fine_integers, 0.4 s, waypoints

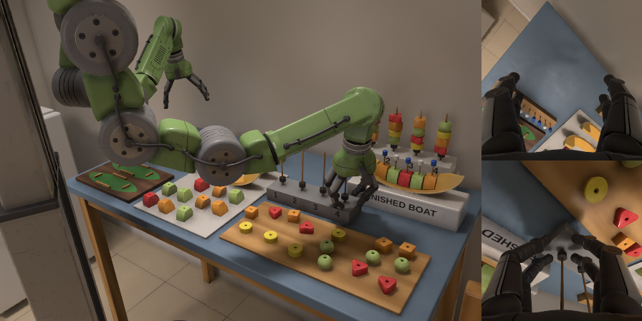R 560 -211 63, 6 22 -97, -96 27 0, 30, tips 18 -23 146, 18 23 146, -18 23 146, -18 -23 146. L 363 478 175, 15 14 -98, 94 -31 10, 126, tips 18 74 147, 18 -74 147, -18 -74 147, -18 74 147. Base. Camera 37 -910 583, 31 85 -43, 92 -38 -8
55979,-21080,6342,-17901,23501,2060,2993,1843,-2304,14631,1842,2289,14618,-1842,2260,14628,-1842,-2294,14610,36255,47848,17471,-25035,-18248,-3178,12610,1842,7400,14657,1842,-7408,14653,-1842,-7408,14653,-1842,7408,14653,0,0,0

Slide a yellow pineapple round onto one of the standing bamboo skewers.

54296,-23710,7874,-17902,23442,2019,3501,1843,-2704,14631,1842,2691,14618,-1842,2662,14628,-1842,-2696,14610,36203,47896,17416,-25038,-18252,-3177,12610,1842,7401,14657,1842,-7408,14653,-1842,-7408,14653,-1842,7409,14653,35,20,-3
